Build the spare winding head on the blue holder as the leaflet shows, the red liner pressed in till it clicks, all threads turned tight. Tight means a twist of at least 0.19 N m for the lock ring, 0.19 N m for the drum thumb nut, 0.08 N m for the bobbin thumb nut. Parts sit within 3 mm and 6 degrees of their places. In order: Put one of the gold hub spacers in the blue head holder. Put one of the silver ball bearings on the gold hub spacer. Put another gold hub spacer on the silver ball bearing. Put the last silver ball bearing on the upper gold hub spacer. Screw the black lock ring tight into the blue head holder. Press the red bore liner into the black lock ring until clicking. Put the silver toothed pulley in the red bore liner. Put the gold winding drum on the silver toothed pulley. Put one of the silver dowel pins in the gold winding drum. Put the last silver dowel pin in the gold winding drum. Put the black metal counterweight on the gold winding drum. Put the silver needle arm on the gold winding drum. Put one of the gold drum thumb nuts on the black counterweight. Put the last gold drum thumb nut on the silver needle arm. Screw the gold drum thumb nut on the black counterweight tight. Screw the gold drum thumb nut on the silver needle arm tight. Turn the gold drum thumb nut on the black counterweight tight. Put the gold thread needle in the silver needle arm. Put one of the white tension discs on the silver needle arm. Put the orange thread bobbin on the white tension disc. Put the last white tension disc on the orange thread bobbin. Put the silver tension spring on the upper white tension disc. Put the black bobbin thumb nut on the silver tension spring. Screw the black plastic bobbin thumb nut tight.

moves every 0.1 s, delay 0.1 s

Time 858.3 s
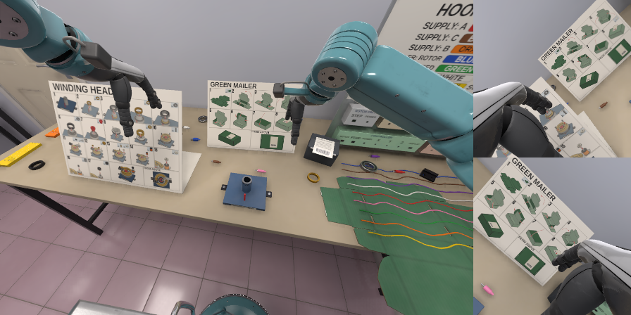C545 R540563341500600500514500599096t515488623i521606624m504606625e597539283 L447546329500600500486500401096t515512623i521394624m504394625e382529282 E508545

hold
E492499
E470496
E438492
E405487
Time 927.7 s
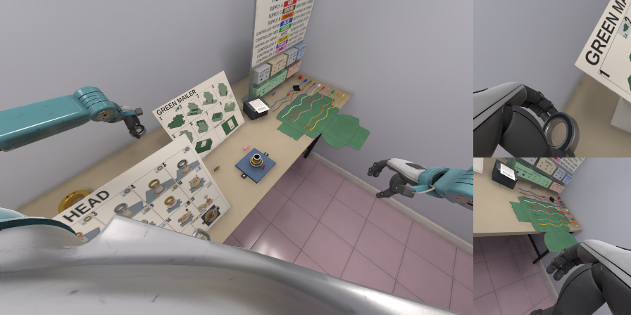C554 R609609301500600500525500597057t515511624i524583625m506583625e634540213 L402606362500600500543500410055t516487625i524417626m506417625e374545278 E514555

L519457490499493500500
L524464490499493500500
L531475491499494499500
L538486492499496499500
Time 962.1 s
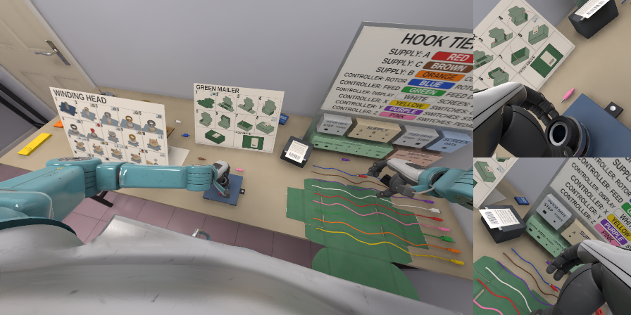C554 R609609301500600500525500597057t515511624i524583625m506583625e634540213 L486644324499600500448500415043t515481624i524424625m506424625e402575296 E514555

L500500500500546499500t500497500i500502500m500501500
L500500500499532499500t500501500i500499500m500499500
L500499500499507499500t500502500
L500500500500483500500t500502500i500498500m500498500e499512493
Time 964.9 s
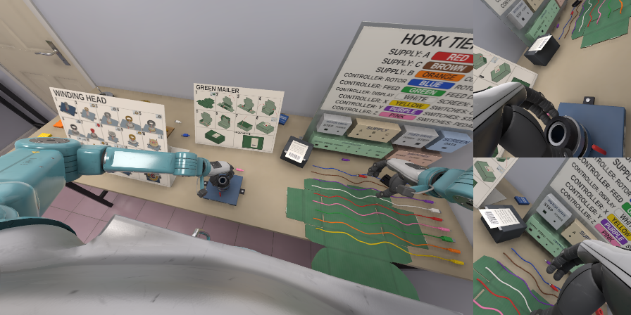C554 R609609301500600500525500597057t515511624i524583625m506583625e634540213 L486644323499600499431499427048t514484624i524420625m506420625e400573296 E514555

L500499502501442500500t501499500i500505500m501500500
L500499501501448500500t501499500
L499500500501459500500t501498500i500501500m500501500
L499500500t501492499i500502500m500503500
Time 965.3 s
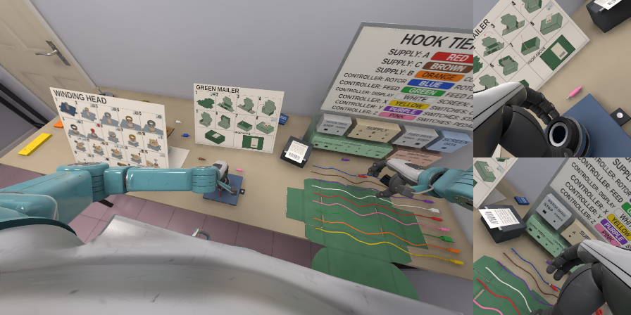C554 R609609301500600500525500597057t515511624i524583625m506583625e634540213 L486644324501600500496500400047t515484624i524424625m506421625e412587291 E514555

L500500500501505501500t501487498i499505499m500506499e497496504
L499500501501528501500t501487498i499506499
L499500501500545500500t500487498i499508499m500506499
L499500501500554500500e468463510
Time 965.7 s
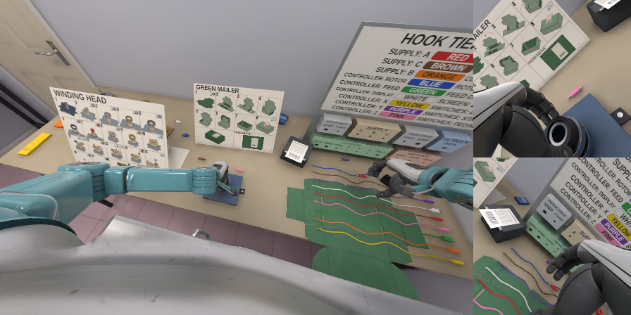C554 R609609301500600500525500597057t515511624i524583625m506583625e634540213 L486644324500600500466500406043t516481624i524424625m506424625e406581293 E514555

L499500500500557500500
L499500500500551500500t500493499i500504499m500502499
L500500500499540499500t501500500i499500500m500500499
L500499500t500501500i500499500m500499500
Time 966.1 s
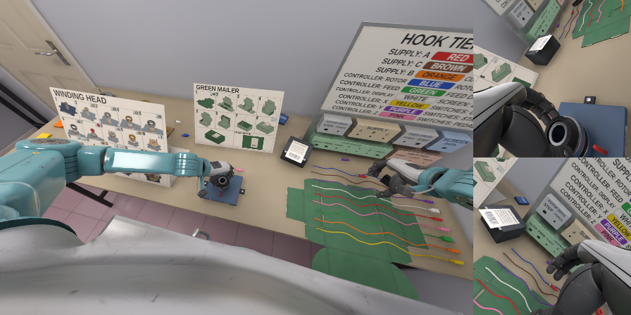C554 R609609301500600500525500597057t515511624i524583625m506583625e634540213 L486644323499600500413500451043t516481624i524423625m506423625e400567299 E514555

L500499500500495499500t500502500i500498500m500498500
L500500500500472500500t500502500i500498500m500498500e500520487
L500500500500455500500t500503500i500497500m500497500
L500500501501446500500t499499500i500501500m500504500
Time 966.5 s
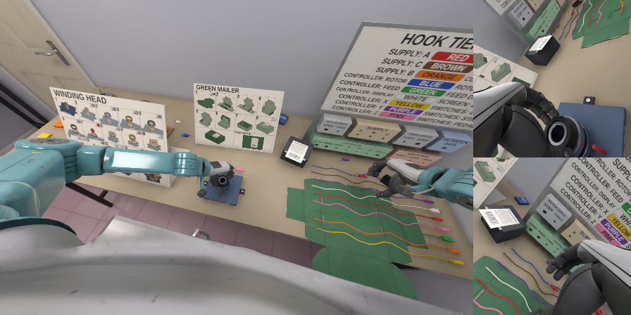C554 R609609301500600500525500597057t515511624i524583625m506583625e634540213 L486644323499600499432499427048t516484624i524421625m506421625e400573296 E514555

L500499501501442500500t499499500i500501500e529539488
L500499501501448500500t499499500i500501500
L501499500501459500500t500497500i500501500m500499500
L500500500501480501500t501492499i500503500m500501500
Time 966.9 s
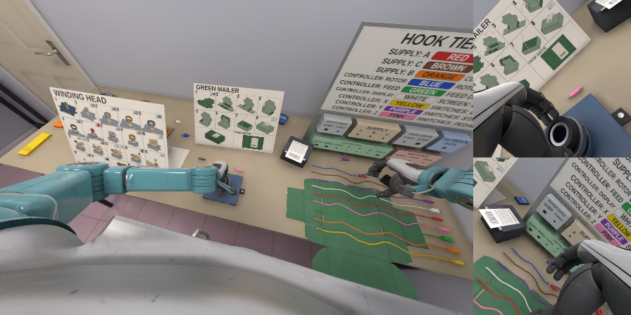C554 R609609301500600500525500597057t515511624i524583625m506583625e634540213 L486644324500600500497500400047t515484624i524422625m506423625e412587291 E514555

L500500500500505501500t501487498i499506499m500504499
L500500501500528501500t501488498
L500500501500545500500t500487498i499507499m500507499e468469509
L500500500500555499500
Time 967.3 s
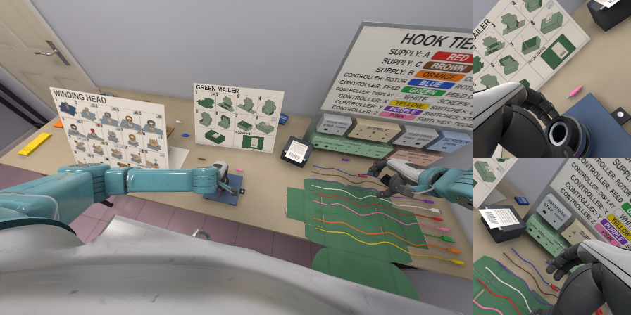C554 R609609301500600500525500597057t515511624i524583625m506583625e634540213 L486644324499600500466500406043t516481624i523424625m506424625e406581293 E514555

L500500500500558499500t500487498
L500500500500551499500t500493499i500503500m500503499
L500500500500540499500t501500500i500499500m500500499e497467520
L500499500t500501500m500499500
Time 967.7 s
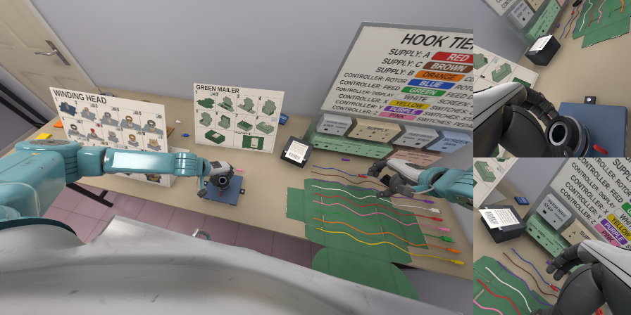C554 R609609301500600500525500597057t515511624i524583625m506583625e634540213 L486644324500600501413500452044t515482624i524423625m506423625e399567299 E514555

L500499500499495500500t500502500i500498500m500498500
L500500499499472500500t500502500i500498500m500498500
L500500500500455500500t500503500i500497500m500497500
L500500501501445500500t500495500i500505500m501505500e517539483
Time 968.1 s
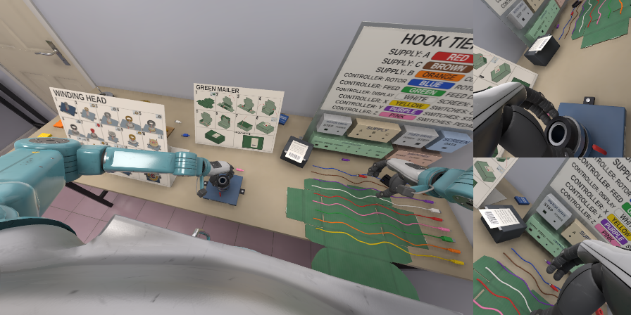C554 R609609301500600500525500597057t515511624i524583625m506583625e634540213 L486645323500600499431499427049t516484624i524421625m506421625e400573296 E514555

L501499501501442500500i500505500m501505500
L501499501501448500500t500495500
L500499500501459500500t501497500i500499500m500501500
Lt502492499i500502500m499503499
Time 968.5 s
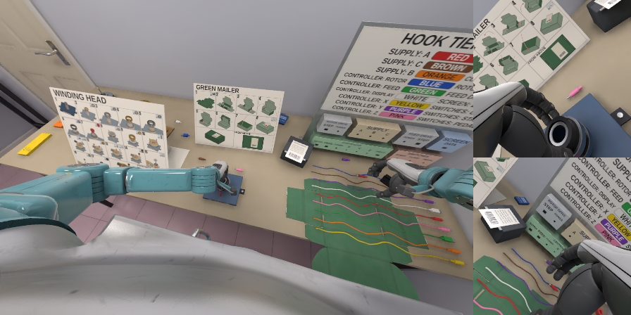C554 R609609301500600500525500597057t515511624i524583625m506583625e634540213 L486644324500600500496500400045t514483625i524423625m507423625e412587291 E514555

L500500500501505501500t502487498i499504500m499505499e497495503
L500500501500528501500t502486497i499506499m499506498
L500500501500545500500t501486498i499507499m500507499
L500500500500554500500
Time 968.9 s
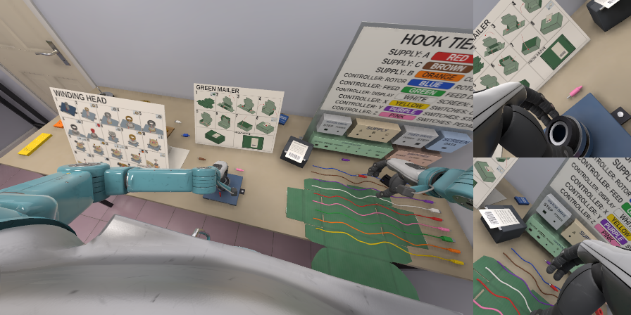C554 R609609301500600500525500597057t515511624i524583625m506583625e634540213 L486645324499600500466500406043t516482624i523424625m506424625e406582293 E514555

L500500500500557500500e475459516
L500500500499551499500t500493499i500503500m500503499
L500500499499540499500t501500500i500501500m500500499
L500500499t500501500i500499500m500499500
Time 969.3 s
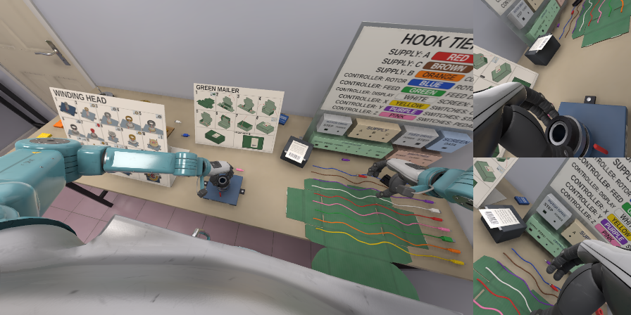C554 R609609301500600500525500597057t515511624i524583625m506583625e634540213 L486644324499600501413500451044t516482624i523423626m506424625e399567299 E514555

L500500500500495500500t500502500i500499500m500499500
L500500499499472500500t500502500i500498500m500498500
L500500500500454500500t500503500i500497500m500497500
L500500501501445500500t499499500i500505500m501500500e517538484
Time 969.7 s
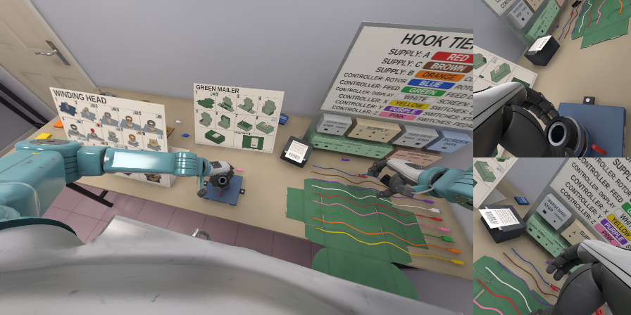C554 R609609301500600500525500597057t515511624i524583625m506583625e634540213 L486645323499600499431499427049t516484625i523420626m506421625e400574295 E514555

L500499502501442500500i500501500
L501498502501448500500t500492499i500503499m500503499
L500499500501459500500t501488498i500504499m500505499
Lt501486498i500505499m500506499
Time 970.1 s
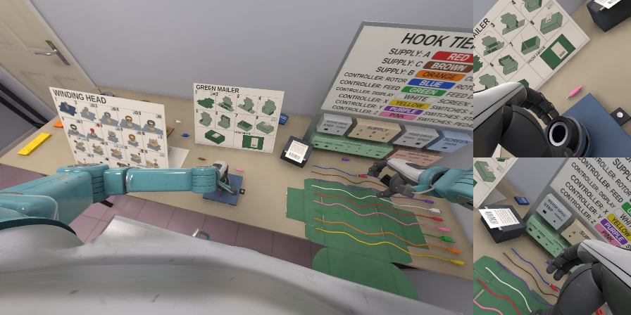C554 R609609301500600500525500597057t515511624i524583625m506583625e634540213 L486644323500600499497499400044t515482624i524423625m506423625e412587290 E514555

L500500501501505501500i499505500
L500500501501528501500t501488498i499507499m500506499e479480507
L500500501500545500500t501487498
L500500501500554500500
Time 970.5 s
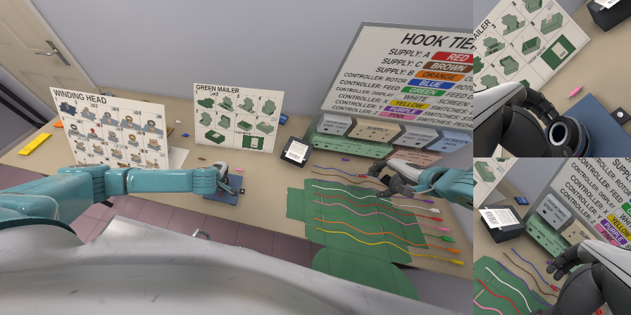C554 R609609301500600500525500597057t515511624i524583625m506583625e634540213 L486645324499600500466500406042t515481624i524424625m506424625e406582293 E514555

L500500500500558500500
L500500500499552499500t500493499i500503500m500502500e486461519
L500500500499540499500t500501500i500501500m500501500
L500500500500519499500i500499500m500499500
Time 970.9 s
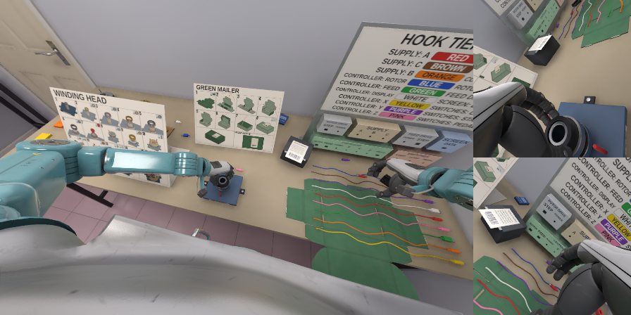C554 R609609301500600500525500597057t515511624i524583625m506583625e634540213 L486645324499600500413500452043t515482624i524423625m506424625e400567299 E514555

L500500500500494499500t500502500i500498500m500498500
L500500499499472500500t500502500i500497500m500497500
L500500500500455500500t500502500i500497500m500497500e507532483
L500499501501446500500t500499500i500505500m501500500
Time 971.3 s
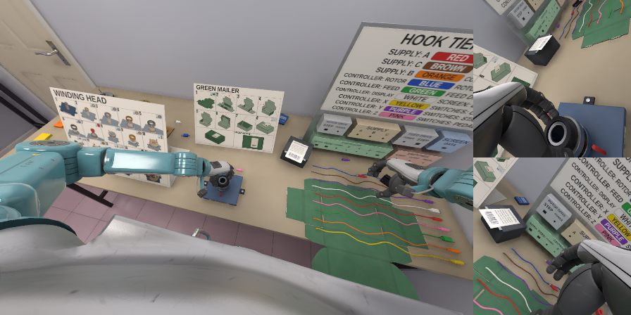C554 R609609301500600500525500597057t515511624i524583625m506583625e634540213 L486645323499600499432499427049t515484624i524421625m506420625e400574295 E514555

L501499502501442500500t500499500i500505500m501500500
L500499501501448500500t500499500
L500499500501459501500t500497500i499500500m500501500e531525494
L499500500501474501500t501492499i499502500m499503499
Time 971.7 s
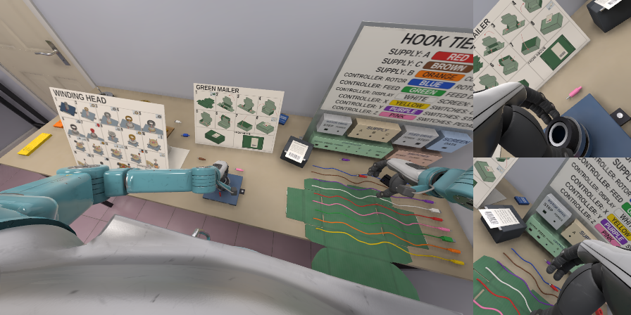C554 R609609301500600500525500597057t515511624i524583625m506583625e634540213 L486644324500600500497500400047t515484624i524424625m507421625e412588290 E514555

L500500500501488501500t501487498i499505499m499506499
Lt501487498
Lt501487498i499508499m500505499
L499500501500500500500m500505499
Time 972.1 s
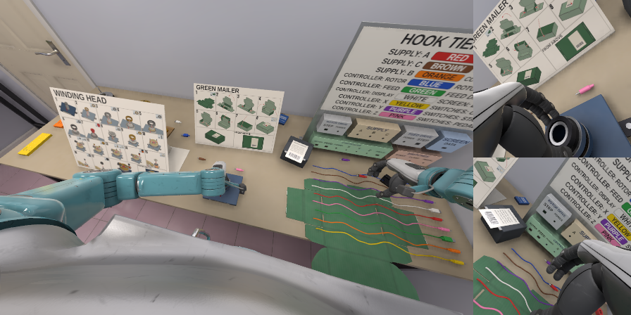C554 R609609301500600500525500597057t515511624i524583625m506583625e634540213 L486644324500600500507500400043t515481624i524424625m506424625e415589290 E514555

hold
L500500501500502500500
L500500501500511500500
L500500501500523500500
L500500500500539500500
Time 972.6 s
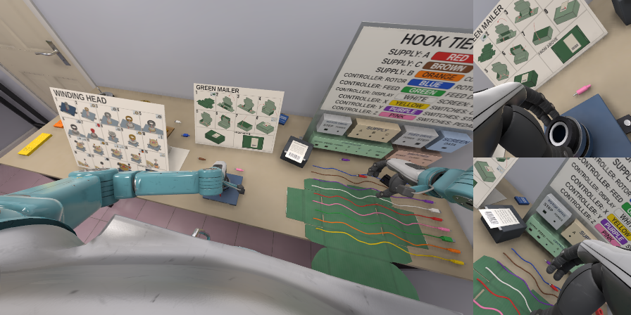C554 R609609301500600500525500597057t515511624i524583625m506583625e634540213 L486644324499600500491500400042t515482624i524424625m506424625e411587291 E514555

L500500500500551500500e466465511
L500500500500557499500
L500500499499556499500t500490499i500505500m500503500
L500500499499546499500t500497500i500502500m500501500
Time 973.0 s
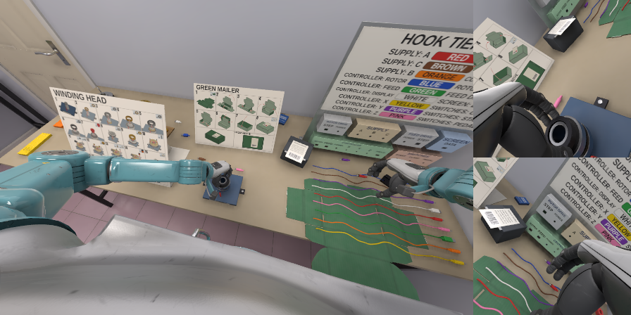C554 R609609301500600500525500597057t515511624i524583625m506583625e634540213 L486644324499600500425500434042t515481624i524424625m506424625e400572296 E514555

L500500500500531499500t500501500i500499500m500499500
L500500500500507499500t500502500
L500500499499483500500t500502500i500498500m500498500e500511493
L500500499499462500500t500502500i500498500m500497500
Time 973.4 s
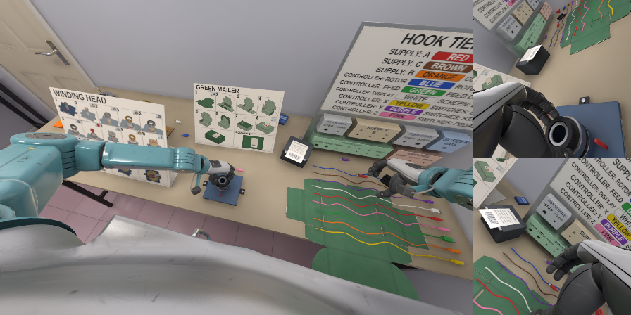C554 R609609301500600500525500597057t515511624i524583625m506583625e634540213 L486644323500600500416500446046t515483624i524422625m506422625e399569298 E514555

L500500501500449500500t500497500i500501500m501500500
L500500501501444500500t500494500i500501500m501500500e524539484
L500499501501445500500t500495500i500501500m500500501
L501499501501454500500t500499500i500501500
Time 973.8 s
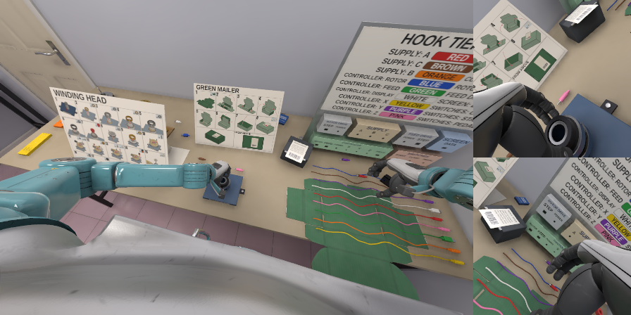C554 R609609301500600500525500597057t515511624i524583625m506583625e634540213 L486645324500600499475499403046t514482625i524422626m507421625e407584291 E514555

L501499500501468501500t501494499i499503500m500503500
L500500500501492501500t502489498i499506499m500505498
L500500501501516501500t502486497i499507499m500506498e488489506
L500500501500538500500
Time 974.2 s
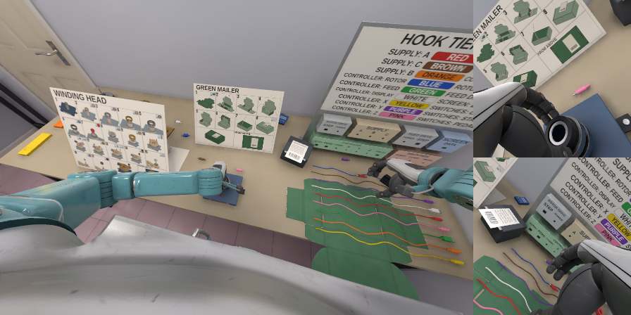C554 R609609301500600500525500597057t515511624i524583625m506583625e634540213 L486645324500600500491500400043t515481624i523423625m506423625e411587291 E514555

L500500501500551500500t500486498i500507499m500505499
L500500500500556500500e471461513
L501500500500556500500t500490499i500505500m500504500
L501500500499546499500t501497500i500502500m500501500
